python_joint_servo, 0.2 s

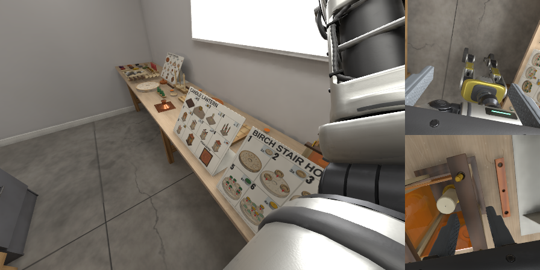R joints 137 33 102 107 52 46 61, 114 -595 1017, -2 0 -100, 0 100 0, 40. L joints 157 31 -107 84 146 -115 57, 305 152 1414, 0 0 -100, 0 -100 0, 110. Torso joints 489. Base. Head -35 40. Camera 110 -49 1372, 63 -44 -64, -57 -82 0
right.servo_j([2.394, 0.575, 1.777, 1.869, 0.903, 0.806, 1.061])
right.gripper.move(0.040)
left.servo_j([2.747, 0.538, -1.870, 1.458, 2.547, -2.012, 0.993])
left.gripper.move(0.110)
torso.move(0.489)
base.move(0.000, 0.000, 0.000)
head.move(-0.609, 0.696)

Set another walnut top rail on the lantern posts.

right.servo_j([2.408, 0.546, 1.748, 1.872, 0.879, 0.837, 1.076])
left.servo_j([2.747, 0.539, -1.870, 1.458, 2.547, -2.012, 0.993])
